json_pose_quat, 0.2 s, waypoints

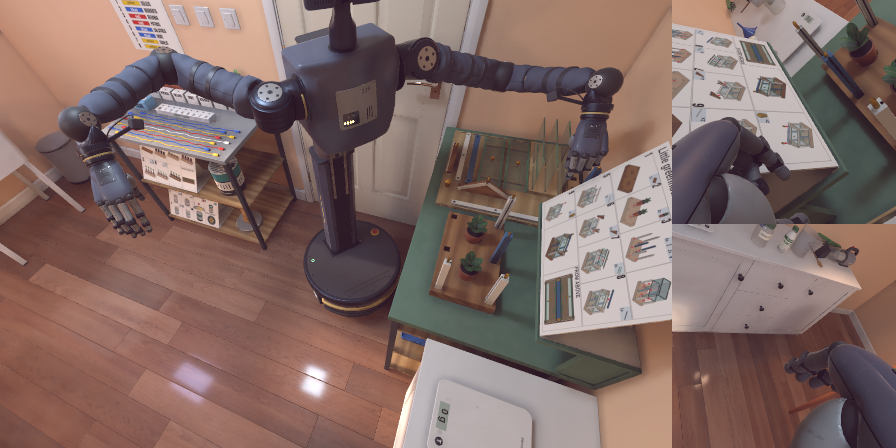R 160 -620 358, 0 0 -100, 100 0 0, 96, tips 15 -12 123, 21 106 124, 4 106 125, -13 107 122, -28 104 102. L 509 453 257, 8 7 -99, -66 75 -1, 19, tips 15 -23 124, 15 -71 126, 6 -43 74, -10 -40 66, -21 -39 59. Base. Camera 835 -378 913, -58 22 -79, 44 89 -8
{"right": {"position": [0.160, -0.620, 0.358], "rotation": [0.001, -0.706, -0.708, 0.001], "gripper": 0.096, "thumb": [0.015, -0.012, 0.123], "index": [0.021, 0.106, 0.124], "middle": [0.004, 0.106, 0.125], "ring": [-0.013, 0.107, 0.122], "little": [-0.028, 0.104, 0.102]}, "left": {"position": [0.509, 0.453, 0.257], "rotation": [0.051, -0.355, 0.933, 0.016], "gripper": 0.019, "thumb": [0.015, -0.023, 0.124], "index": [0.015, -0.071, 0.126], "middle": [0.006, -0.043, 0.074], "ring": [-0.010, -0.040, 0.066], "little": [-0.021, -0.039, 0.059]}, "base": [0.000, 0.000, 0.000]}

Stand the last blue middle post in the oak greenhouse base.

{"right": {"position": [0.161, -0.621, 0.358]}, "left": {"position": [0.506, 0.507, 0.256], "rotation": [0.089, -0.354, 0.930, 0.032], "thumb": [0.016, -0.023, 0.124], "index": [0.015, -0.070, 0.126]}}
